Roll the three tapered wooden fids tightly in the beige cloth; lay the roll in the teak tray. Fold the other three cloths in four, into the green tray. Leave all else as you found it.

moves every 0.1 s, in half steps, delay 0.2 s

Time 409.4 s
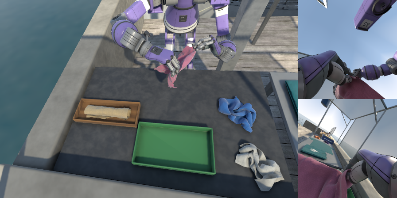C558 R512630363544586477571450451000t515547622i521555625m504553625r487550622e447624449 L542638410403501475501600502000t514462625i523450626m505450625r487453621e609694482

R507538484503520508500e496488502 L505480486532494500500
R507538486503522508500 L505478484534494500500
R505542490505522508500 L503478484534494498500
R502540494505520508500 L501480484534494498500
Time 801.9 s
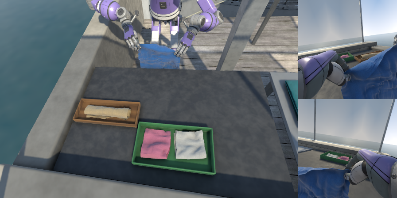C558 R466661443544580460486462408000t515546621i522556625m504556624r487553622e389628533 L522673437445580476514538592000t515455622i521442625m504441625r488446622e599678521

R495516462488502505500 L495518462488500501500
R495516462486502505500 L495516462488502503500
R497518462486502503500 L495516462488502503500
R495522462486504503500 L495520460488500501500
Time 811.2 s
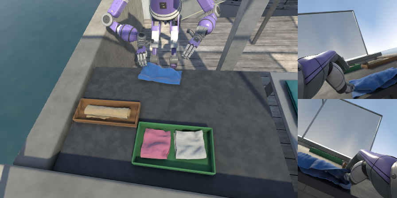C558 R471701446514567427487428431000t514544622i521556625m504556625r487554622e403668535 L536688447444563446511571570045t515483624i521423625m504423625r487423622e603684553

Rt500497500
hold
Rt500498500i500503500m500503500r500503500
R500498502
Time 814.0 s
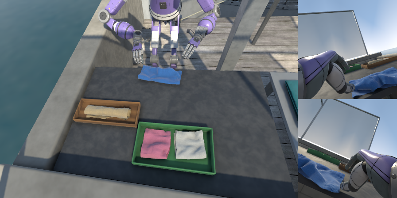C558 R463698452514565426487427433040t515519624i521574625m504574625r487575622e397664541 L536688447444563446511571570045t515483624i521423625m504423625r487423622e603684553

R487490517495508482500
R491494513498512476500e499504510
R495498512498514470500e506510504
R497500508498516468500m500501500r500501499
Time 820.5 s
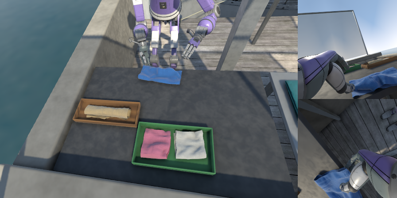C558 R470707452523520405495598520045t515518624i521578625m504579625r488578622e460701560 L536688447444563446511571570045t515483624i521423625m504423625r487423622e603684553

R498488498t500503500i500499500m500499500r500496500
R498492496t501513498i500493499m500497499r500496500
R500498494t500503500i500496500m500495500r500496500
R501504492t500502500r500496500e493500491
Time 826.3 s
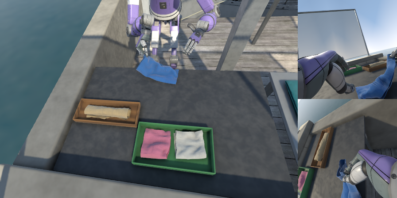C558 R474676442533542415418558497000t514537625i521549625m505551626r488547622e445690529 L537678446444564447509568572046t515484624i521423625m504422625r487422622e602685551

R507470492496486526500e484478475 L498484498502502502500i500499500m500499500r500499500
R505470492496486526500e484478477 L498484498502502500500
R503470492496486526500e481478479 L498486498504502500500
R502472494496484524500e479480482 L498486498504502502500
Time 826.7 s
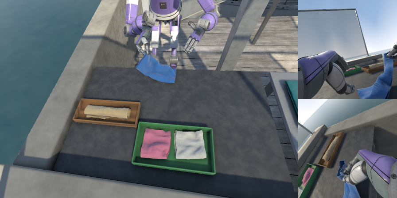C558 R475671440533546417411543488000t514537625i521549625m505552626r488547622e441685523 L537675446443564449510567574049t514485624i521422625m504421625r487421622e604683549

R500470496494484524500 L498484498
R498470496494484524500 L498484500502502502500
R498470496494484524500 L498484498504502502500
R498474496494482524500 L498486498504502502500
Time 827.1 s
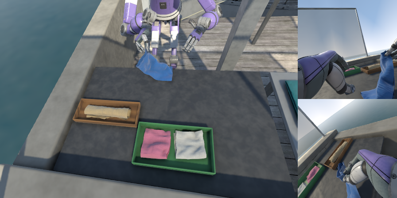C558 R475664439533550420406523475000t513537625i521549625m505552627r488547622e437681519 L536671446441565451510565575049t514485624i521421625m504421625r487421622e605682546

R498474496494482524500 L498488498502502502500
R496476498494484524500 L496488498502502502500
R494474498492484524500e466476496 L496488498502502502500
R494476498492482524500e462476497 L496488498504502502500
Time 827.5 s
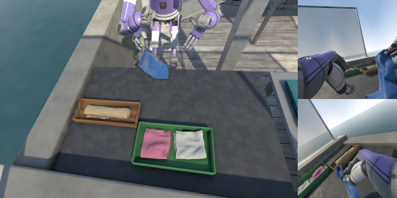C558 R475659438534553422407507464000t513538625i521549625m505552627r488547622e431677517 L536669445440565454510564576049t514485624i521421625m504421625r487420622e606681544

R494476498494480522500e464476499 L496488498504502502500
R494476500494480522500 L494486498504502502500
R492472499494480522500 L494486498502504502500
R492474497494480522500 L494486498504504504500
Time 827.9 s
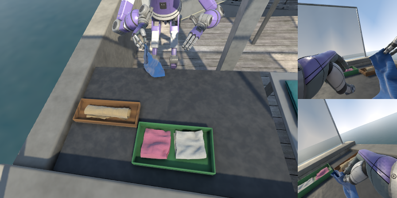C558 R474653437534556424414487451000t512538625i521549625m505552627r488547622e424672517 L535666445438565456510562578049t514485624i521421625m504421625r487420622e606680541

R492472497494478522500 L494484496504502504500
R492472497497478520500 L492484495504502504500
R490468497497476518500 L492484495504504504500
R490468497499474516500 L492482495506504504500
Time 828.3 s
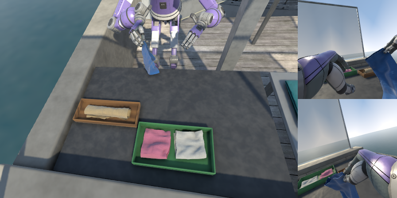C558 R472648437536558427425471440000t512538625i521549625m505552627r488547622e417667518 L533663444435564459511561579049t514485624i521421625m504421625r487420622e607679538

R490468497501474514500e459458507 L492480495506504504500
R488464495503474512500 L490478493506504504500
R488462495505474510500 L490478493506504504500
R488462495507472509500 L489476491508504507500
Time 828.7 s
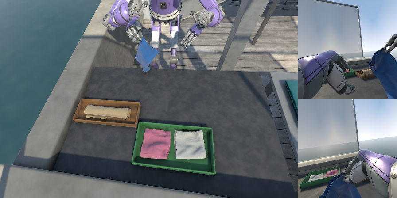C558 R471642437541562433440463429000t512538625i521549625m505552627r488547622e409660519 L532659444433564463511558581049t514485624i521421625m504421625r487420622e607677534

R490466495509472509500 L487476489509506509500
R490464495509472509500 L485476489509506509500
R490464495507472509500 L485476489510506507500
R488466495508472507500 L485474489510504507500
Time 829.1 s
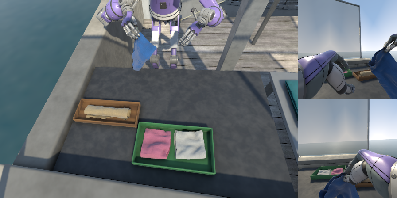C558 R468633436549569447461463416000t512538625i521549625m505552627r488547622e403650520 L529654442428562470511554584049t514485624i521421625m504421625r487420622e606675528

R488466495510474507500 L485474487509504509500
R492474495508480505500 L489480491508504507500
R498484498506486504500 L492488493504504504500
R500492500 L496494498
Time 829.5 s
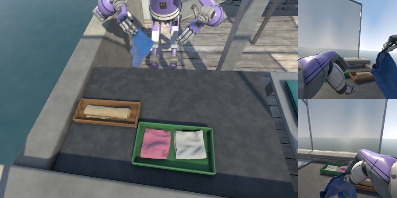C558 R466626436554575462481467408000t512538625i521549625m505552627r488547622e400642519 L525648440424560477512548587049t514485624i521421625m504421625r487420622e604673520

hold
hold
hold
hold
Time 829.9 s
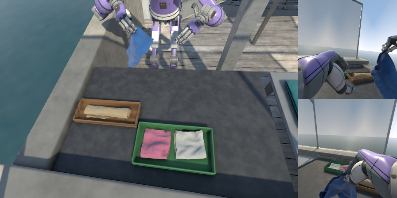C558 R466624436555577467487469406000t512538625i521549625m505552627r488547622e400640518 L524646439422559479512547588049t514485624i521421625m504421625r487420622e603673518

hold
hold
hold
hold
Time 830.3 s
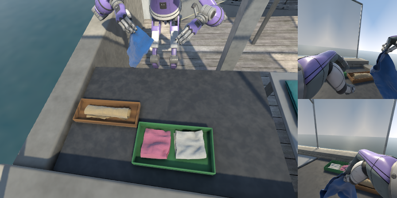C558 R466624436555577467487469406000t512538625i521549625m505552627r488547622e400640518 L524646439422559479512547588049t514485624i521421625m504421625r487420622e604673518

hold
hold
hold
hold
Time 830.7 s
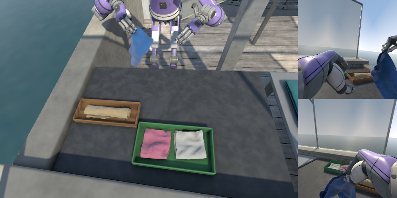C558 R466624436555577467487469406000t512538625i521549625m505552627r488547622e400640518 L524646439422559479512547588049t514485624i521421625m504421625r487420622e604673518

hold
hold
hold
hold
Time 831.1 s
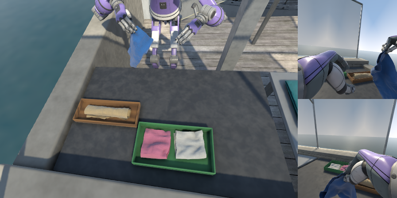C558 R466624436555577467487469406000t512538625i521549625m505552627r488547622e400640518 L524646439422559479512547588049t514485624i521421625m504421625r487420622e604673518

hold
hold
hold
hold
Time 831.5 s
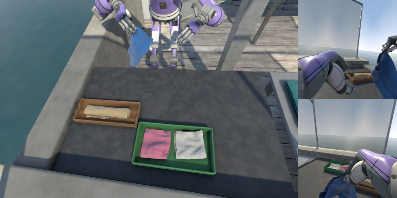C558 R466624436555577467487469406000t512538625i521549625m505552627r488547622e400640518 L524646439422559479512547588049t514485624i521421625m504421625r487420622e604673518

hold
hold
L494500502502496506500i500499500m500499500r500499500
L488502505503492512500t501501500
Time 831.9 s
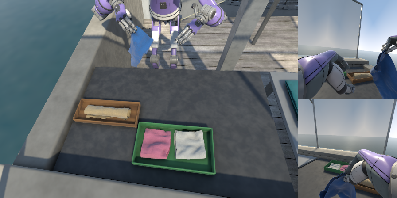C558 R466624436555577467487469406000t512538625i521549625m505552627r488547622e400640518 L524646439422559479512547588049t514485624i521421625m504421625r487420622e604673518

L481502507503490516500
L477500508503488520500t500502500i500499500m500499500r500499500
L475500510504486522500t500501500
L473500510504486522500t500501500i500499500m500499500r500499500
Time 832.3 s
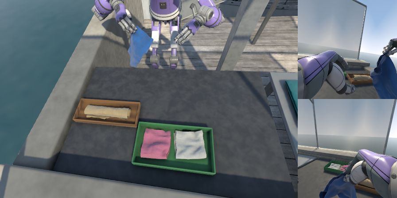C558 R466624436555577467487469406000t512538625i521549625m505552627r488547622e400640518 L522646440419554476505546589051t515486624i521421625m504420625r487420622e600677520

L473502508502486522500
L471502508502488522500t500501500i500499500m500499500r500499500
L469502508504488522500
L467502508504486522500
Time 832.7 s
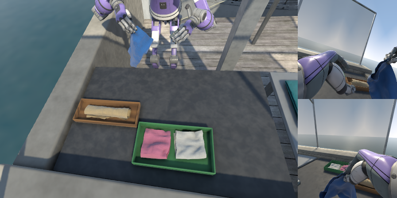C558 R466624436555577467487469406000t512538625i521549625m505552627r488547622e400640518 L516646442414541469488543590052t515487624i521420625m504419625r487419622e589687524

L466502506505486520500
L464500505505486520500e426526525
L462502505503488520500e438518522
L460502505503490518500t500501500i500499500e444514520
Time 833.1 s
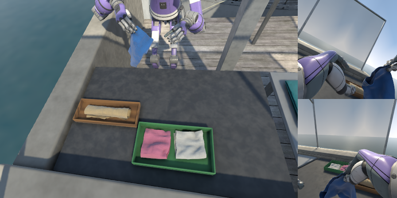C558 R466624436555577467487469406000t512538625i521549625m505552627r488547622e400640518 L510646443412529463475538589054t515487624i521419625m504419625r487418622e572695529

L456502505503492514500e451510513
L456498505501494510500e462504505
L456500501502496506500e474500496
L458500495t500499500i500501500e485496485
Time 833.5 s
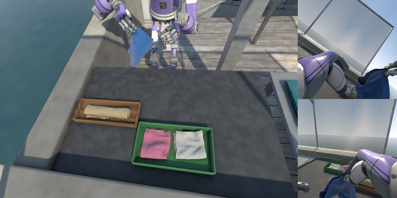C558 R466624436555577467487469406000t512538625i521549625m505552627r488547622e400640518 L501645444412517455461530587055t515488624i521418625m504419625r487418622e560698533

L461500487e492494475
L463500479r500501500e496492468
L468500474m500501500e499488464
L470502472t500499500e501486464
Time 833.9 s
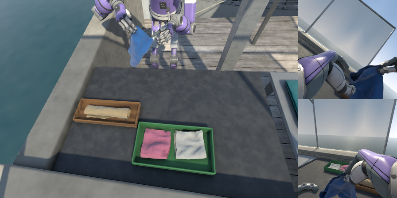C558 R466624436555577467487469406000t512538625i521549625m505552627r488547622e400640518 L491645443413515454459528587054t515488624i521419625m504419625r487418622e556698531

L477502478e502490472
L485500485e504492478
Le503496488
L498500498
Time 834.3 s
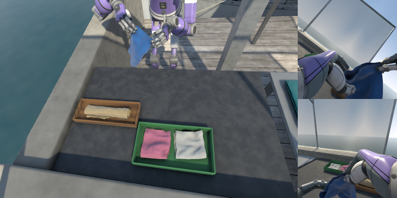C558 R466624435555577467487469406000t512538625i521549625m505552627r488547622e400640518 L485646438412515454459528587053t515487624i521419625m504419625r487419622e555695524

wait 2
Lt500498500i500502500m500502500r500502500
Lt500495500i500503500
Lt500498500i500502500m500502500r500502500
Lt500496500i500502500m500502500r500503500
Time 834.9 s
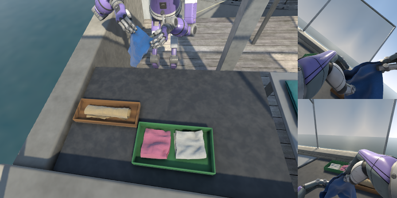C558 R466624436555577467487469406000t512538625i521549625m505552627r488547622e400640518 L484646437412515454459528587052t515487624i521419625m504420625r487419622e556695522

Lt501487498i499508499m500505499
Lt500498500i500502500m500501500
Lt500491498i500506499m500504499r500503500
Lt499504501i500500501m500502500
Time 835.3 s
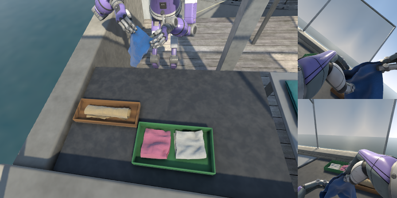C558 R466624436555577467487469406000t512538625i521549625m505552627r488547622e400640518 L484646437412515454459528587043t515481624i521423625m504423625r487423622e556695522

Lt500497500i500502500m500501500r500506500
Lt501490498i500506499m500503499r500506500
Lt500501501i500501500m500500501r500503500
Lt500493499i500505499m500503500r500504500
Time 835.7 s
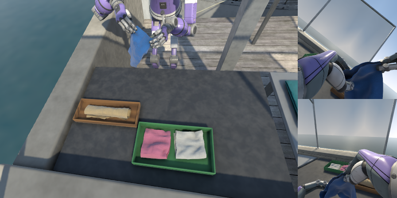C558 R466624436555577467487469406000t512538625i521549625m505552627r488547622e400640518 L484646437412515454459528587036t515477624i521427625m504426625r487426622e556695522

Lt499504502i500499501m500501501r500501500
Lt500501500m500501500r500502500
Lt501491498i500505499m500503499r500503500
Lt502479494i500512497m500507498
Lt501482495m500506499
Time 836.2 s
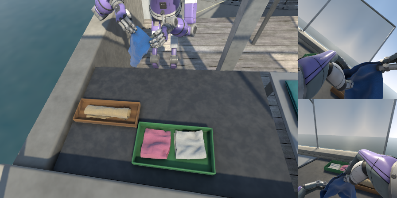C558 R466624436555577467487469406000t512538625i521549625m505552627r488547622e400640518 L484646437412515454459528587029t515474624i521430625m504428625r487432622e556695522

Lt502481493i499511497m500507498r500503500
Li499508498m500506499r500504500
Lt501489496i499508498m500505499
Lt501489495i500510497m500504499r500503500
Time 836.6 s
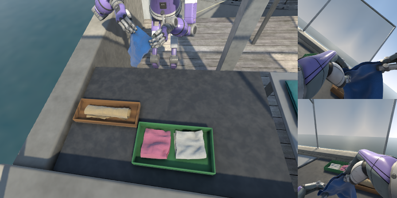C558 R466624436555577467487469406000t512538625i521549625m505552627r488547622e400640518 L484646437412515454459528587001t516455619i521440623m504436623r487435622e556695522

Lt502488495i500511497m500503500r500503500
Li500512496m500504499r500503500
Lt502488495i499513496r500503500
Lt502487494m500504499r500503500
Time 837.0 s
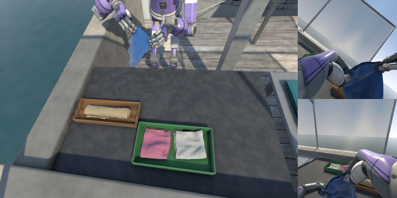C558 R466624436555577467487469406000t512538625i521549625m505552627r488547622e400640518 L484646437412515454459528587000t516454619i521440624m504440623r487439622e556695522

hold
Lt502486493i500514495m500504499
Lr500501500
Lt502485493r500501500
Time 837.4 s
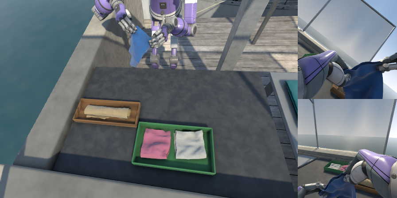C558 R466624436555577467487469406000t512538625i521549625m505552627r488547622e400640518 L484646437412515454459528587000t516454620i520441624m504442623r487443622e556695522

Li499514495
Lm501504499r500501500
Lt502485493i499515495
hold
Lt502484493m500505498r500501500
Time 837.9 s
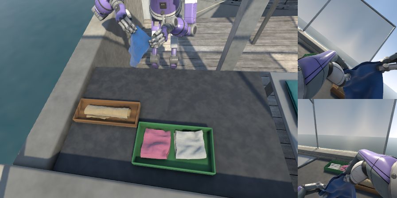C558 R466624436555577467487469406000t512538625i521549625m505552627r488547622e400640518 L484646437412515454459528587000t516454620i521441625m504442623r487444622e556695522

Li499515494
Lt502483492i499516494r500501500
Lm500505498r500501500
hold
Lt502483492r500501500
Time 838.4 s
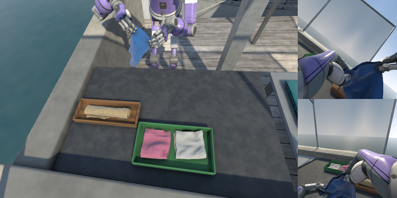C558 R466624436555577467487469406000t512538625i521549625m505552627r488547622e400640518 L484646437412515454459528587000t516454621i521441625m504443624r487446622e556695522

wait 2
R502500502 L506496500500504496500m500506498e525492484
R506502506498500500500 L514492499501508492500e550480469
R509502509496498498500 L522488500501510486500t502482492e567472459
R513504509496498498500 L526486502503512482500i499517493r500501500e569466459
R515506511496500498500 L528484504503514480500t502482491e571460461
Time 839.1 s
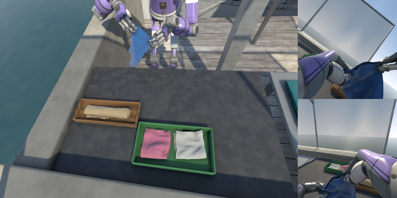C558 R466624436555577467487469406000t512538625i521549625m505552627r488547622e400640518 L485645437412517456462529588000t516454621i521441625m504443624r487446622e561693519

R517504513496500500500 L530482504501514480500t502482491i499518493e571456463
R517506513496498500500 L530484504499514482500m501506497
R517506513496498498500 L532482504499514482500
R517508513494498498500 L532480506499512480500
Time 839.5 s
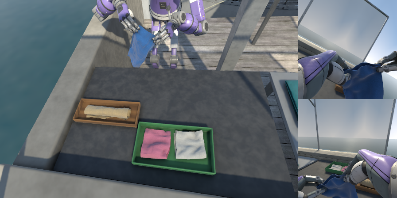C558 R470625438556575465487466407000t512538625i521549625m505552627r488547622e400642519 L491642438411530465475532591000t516453621i522440626m504443624r487447622e575685510

R519510513 L532480506499512480500
R521510514496500498500e500506504 L532480506497512480500
R523510514494500498500 L534480506497512480500
R525512516494498500500 L535480509495510480500
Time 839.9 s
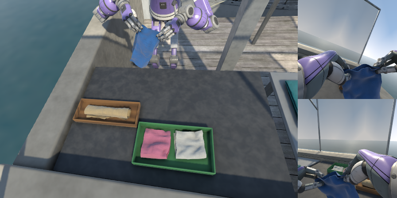C558 R473626441557573463488463408000t512538625i521549625m505552627r488547622e400645520 L497639439413541472487536593000t517453621i522441626m504443624r487447622e588674505

R525514518496498500500 L535480511493510479500
R527514518496500498500 L537476513493510479500
R525514516494500498500 L535478513493510481500
R519512513 L528484508493508485500
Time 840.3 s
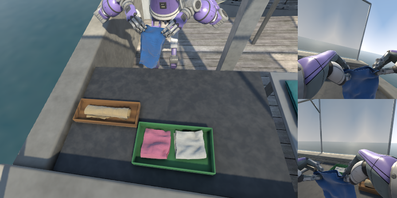C558 R479629444558571460488459409000t511538625i521549625m505552627r488547622e401647520 L505635441419555478502540592000t517453621i522441626m504443624r487447622e599663504

R513508509498498500500 L518488505495506492500
R506504504 L510494503
hold
hold
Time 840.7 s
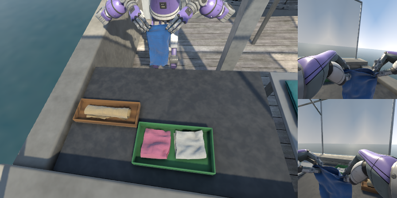C558 R483631447559569459488457411000t511538625i521548625m505552627r488547622e402650520 L511632443424562480512544589000t517453621i522441626m504443624r487447622e606656505

hold
hold
hold
hold
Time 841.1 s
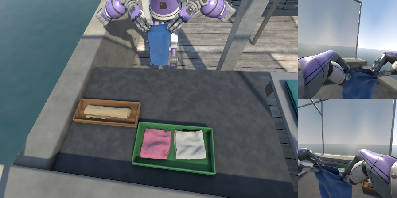C558 R484631447559569459488457411000t511538625i521548625m505552627r488547622e402650520 L512631443424562480512544589000t517453621i522441626m504443624r487447622e606655505

hold
hold
hold
hold
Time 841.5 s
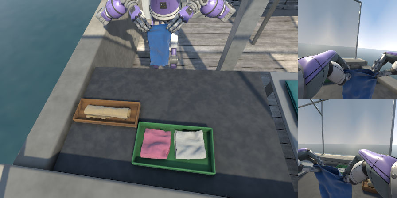C558 R484631447559569459488457411000t511538625i521548625m505552627r488547622e402650520 L512631443424562480512544589000t517453621i522441626m504443624r487447622e606655505

hold
hold
hold
hold
